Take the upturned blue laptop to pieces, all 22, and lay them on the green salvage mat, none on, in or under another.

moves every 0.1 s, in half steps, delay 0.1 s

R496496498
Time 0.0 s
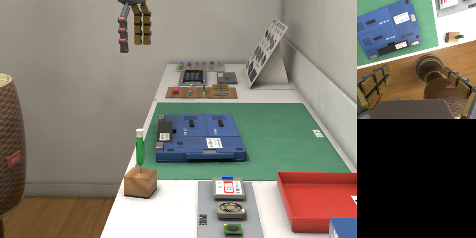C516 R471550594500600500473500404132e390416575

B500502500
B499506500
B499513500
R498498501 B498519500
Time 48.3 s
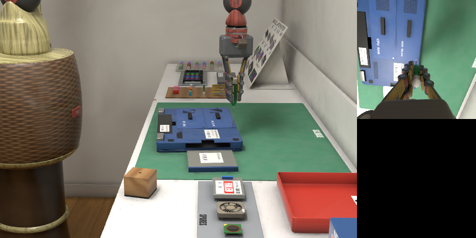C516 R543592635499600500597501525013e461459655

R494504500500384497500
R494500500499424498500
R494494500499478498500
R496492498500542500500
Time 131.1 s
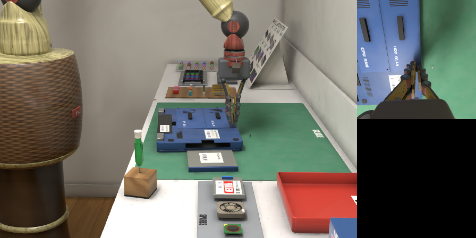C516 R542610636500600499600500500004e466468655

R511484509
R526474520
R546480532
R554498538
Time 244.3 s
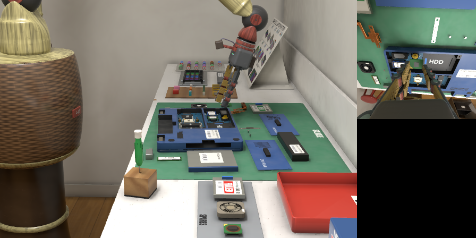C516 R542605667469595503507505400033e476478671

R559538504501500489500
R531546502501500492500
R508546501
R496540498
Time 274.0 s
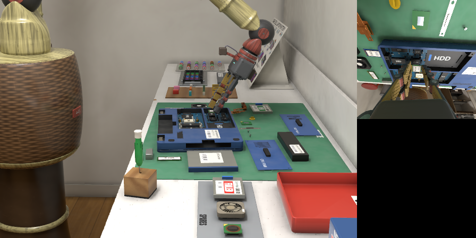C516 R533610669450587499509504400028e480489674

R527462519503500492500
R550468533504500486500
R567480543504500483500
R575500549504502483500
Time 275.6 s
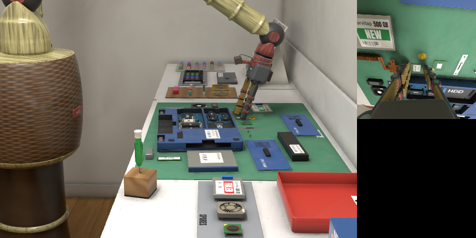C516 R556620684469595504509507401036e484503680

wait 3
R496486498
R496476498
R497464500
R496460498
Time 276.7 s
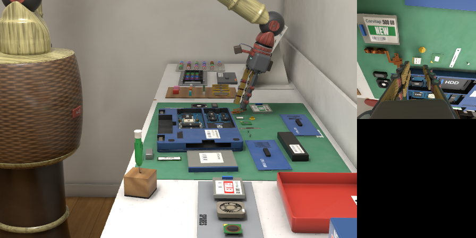C516 R556610684469595504509507401036e483495680

R466398482499500490540
R446402475498500489540
R430408465498500489539
R421416460498500489500
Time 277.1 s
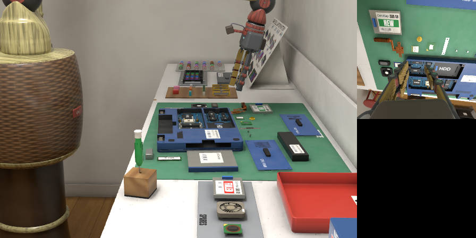C516 R550591681476597503509505401048e473471678

R411428456499502490500
R405436452499502490500
R401446451499500490500
R400450449498500489500
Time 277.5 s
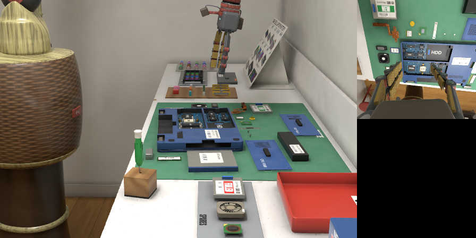C516 R533576672485599502509504400080e455447674

R396458447496500490500
R396462447498500491500
R399468450498500491500
R408474453498500491500
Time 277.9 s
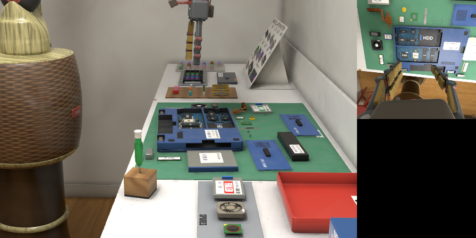C516 R512567662494600501509501400080e434431670

R425482462499500493500
R447488472499500496500
R471494485
R489496494
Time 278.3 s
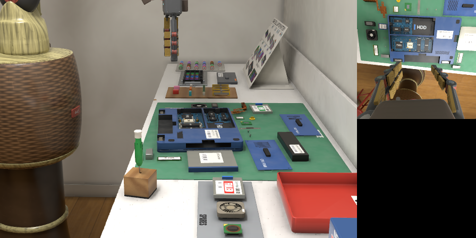C516 R496563654501600500509500400080e418423668

hold
hold
hold
hold
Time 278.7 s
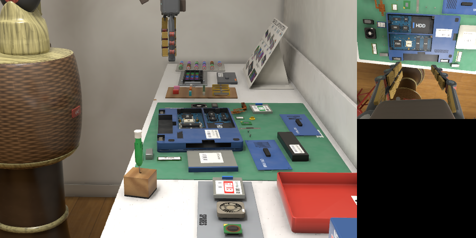C516 R495563654500600500509500400080e418423668

hold
hold
hold
hold
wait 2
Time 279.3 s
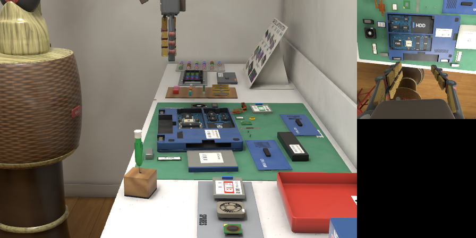C516 R495563654500600500509500400080e418423668

Re511498498
hold
hold
hold
hold
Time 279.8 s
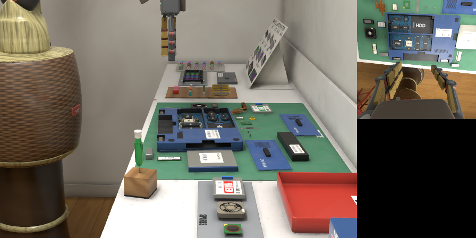C516 R495563654500600500509500400080e418422668

done
